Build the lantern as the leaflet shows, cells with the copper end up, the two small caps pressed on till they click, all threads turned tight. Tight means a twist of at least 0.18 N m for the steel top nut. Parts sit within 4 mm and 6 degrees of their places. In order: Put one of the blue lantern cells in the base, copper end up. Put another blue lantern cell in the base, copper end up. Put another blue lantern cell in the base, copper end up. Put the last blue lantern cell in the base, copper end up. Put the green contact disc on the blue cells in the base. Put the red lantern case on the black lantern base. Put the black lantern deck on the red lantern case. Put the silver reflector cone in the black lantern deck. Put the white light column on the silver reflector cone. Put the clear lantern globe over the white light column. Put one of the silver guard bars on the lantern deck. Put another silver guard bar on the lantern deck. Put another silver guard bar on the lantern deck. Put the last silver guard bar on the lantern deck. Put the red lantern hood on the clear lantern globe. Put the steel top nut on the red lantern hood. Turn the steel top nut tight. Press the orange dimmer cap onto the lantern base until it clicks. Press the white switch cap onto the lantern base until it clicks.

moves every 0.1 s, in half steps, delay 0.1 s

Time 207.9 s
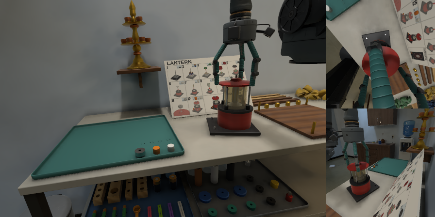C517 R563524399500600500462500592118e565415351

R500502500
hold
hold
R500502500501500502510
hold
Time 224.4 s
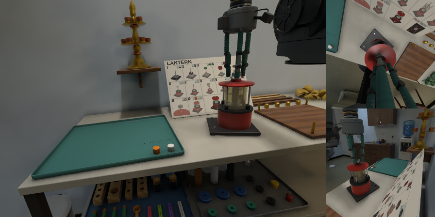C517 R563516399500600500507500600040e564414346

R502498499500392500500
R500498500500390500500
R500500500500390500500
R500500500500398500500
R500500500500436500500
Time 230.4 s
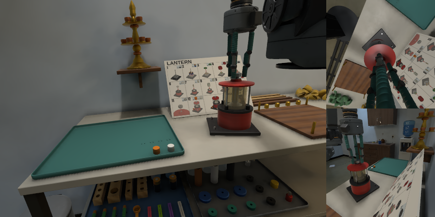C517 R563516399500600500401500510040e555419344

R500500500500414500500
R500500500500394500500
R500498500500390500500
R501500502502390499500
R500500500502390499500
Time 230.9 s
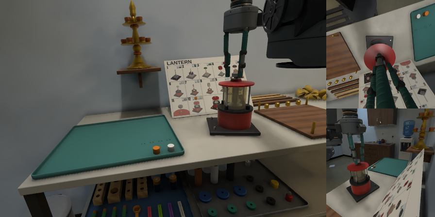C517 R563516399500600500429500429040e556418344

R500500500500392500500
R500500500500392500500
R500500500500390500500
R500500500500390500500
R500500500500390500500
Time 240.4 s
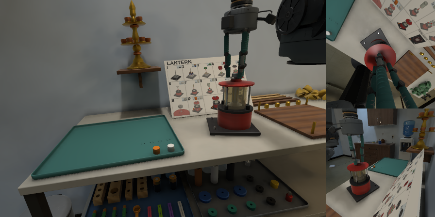C517 R563516399500600500480500598040e565414346

R500500500500390500500
R500500500500398500500
R500500500500436500500
hold
hold
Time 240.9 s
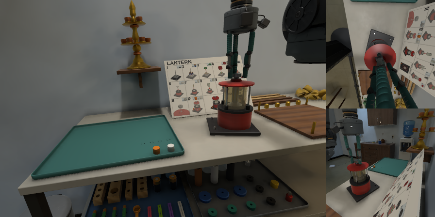C517 R563516399500600500422500562040e568414346

R500500500500502500483
hold
hold
hold
hold
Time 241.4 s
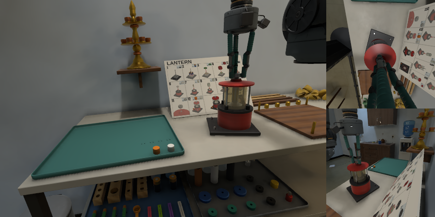C517 R563516399500600500422500563030e568414346

hold
R497500500500506500492
R497500500500544500500
R497500500500586500500
R497500500500608500500
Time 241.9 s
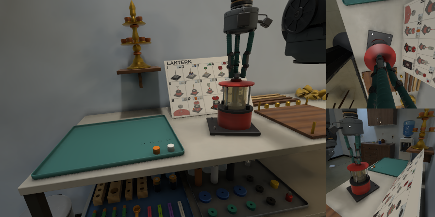C517 R563516399500600500446500584030e567414346

R497500500500612500500
R497500500500610500500
R497500500500610500500
R497500500500612500500
R497500500501612502500
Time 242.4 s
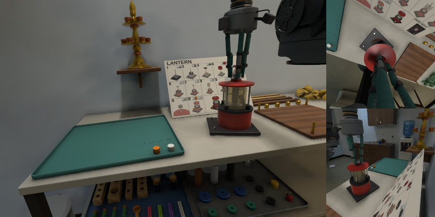C517 R563516399500600500544500590030e563415346

R497498500501610502500
R497498500500610503500
R497498500500612503500
R497498500500612500500
R497498500500610500500
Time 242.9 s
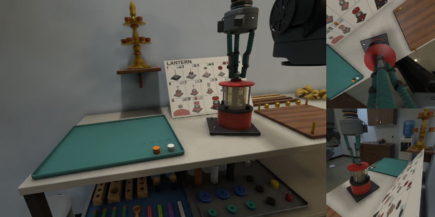C517 R563516399500600500600500508030e560416345

R497498500501610502500
R497498500501612502500
R497498500501612502500
R497498500501612502500
R497498500501612502500
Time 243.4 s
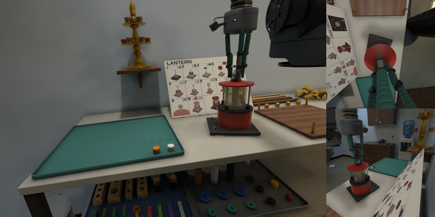C517 R563516399500600500558500419030e558417345

R497498500501612502500
R497498500501610502500
R497498500500610503500
R497498500500612503500
R497498500500612500500
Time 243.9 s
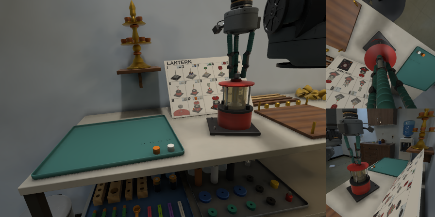C517 R563516399500600500461500408030e557418345

R497498500500612500500
R497498500500612500500
R497498500500610500500
R497498500500610500500
R497498500501604502500
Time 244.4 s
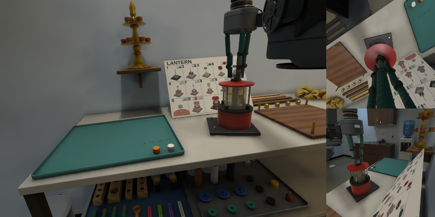C517 R563516399500600500401500486030e555419344

R497498500501566502500
hold
R497498500500504500500
hold
hold
R497498500500500500510
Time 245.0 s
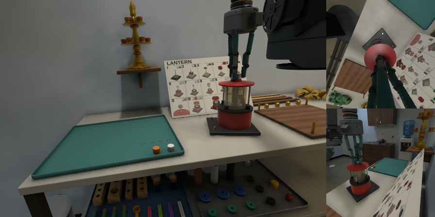C517 R563516399500600500401500515030e555420344

hold
hold
hold
R501500502500494500500
R501500502500458500500
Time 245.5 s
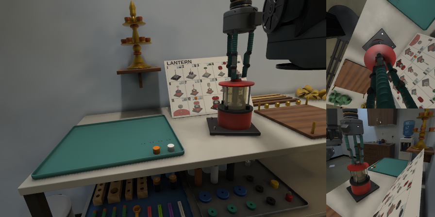C517 R563516399500600500400500510040e555419344

R500500500500418500500
R500500500500398500500
R500500500500394500500
R500500500500396500500
R502500499500396500500
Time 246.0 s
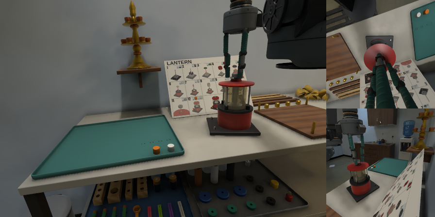C517 R563516399500600500427500432040e556418344

R501500502500396500500
R500500500500396500500
R500500500500396500500
R500500500500396500500
R500500500500396500500
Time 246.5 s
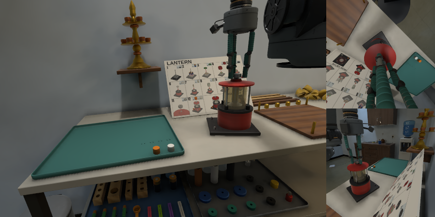C517 R563516399500600500516500401040e557417345

R500500500500396500500
R500500500500396500500
R500500500500396500500
R500500500500394500500e501500502
R500500500500394500500
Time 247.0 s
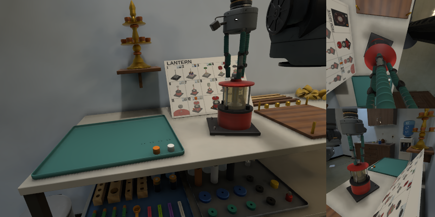C517 R563516399500600500591500459040e559416345

R499500498500396500500
R502500499500396500500
R503500500500396500500
R500500500500396500500
R500500500500396500500
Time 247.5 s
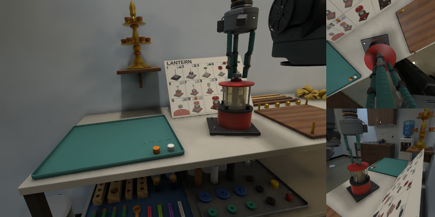C517 R563516399500600501580500561040e561415345

R500502500500396500500
R500500500500396500500
R500500500500402500500
R500500500500438500500
hold
